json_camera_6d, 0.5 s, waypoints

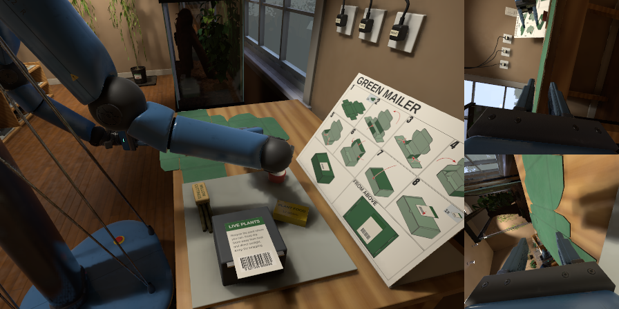R 23 -38 750, -30 -17 94, 10 97 21, 56. L -293 -64 959, 100 3 -9, 3 83 56, 30. Base. Camera 1239, -3 -83 -56
{"right": {"position": [0.023, -0.038, 0.750], "rotation": [0.950, -0.154, 0.273, 0.097, 0.973, 0.211], "gripper": 0.056}, "left": {"position": [-0.293, -0.064, 0.959], "rotation": [-0.089, 0.560, -0.824, 0.027, 0.828, 0.560], "gripper": 0.030}, "base": [0.000, 0.000, 0.000]}

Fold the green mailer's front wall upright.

{"right": {"position": [0.024, -0.037, 0.750], "rotation": [0.950, -0.152, 0.274, 0.094, 0.973, 0.212], "gripper": 0.056}, "left": {"position": [-0.269, -0.070, 0.968], "rotation": [-0.066, 0.561, -0.825, 0.027, 0.828, 0.560], "gripper": 0.030}, "base": [0.000, 0.000, 0.000]}
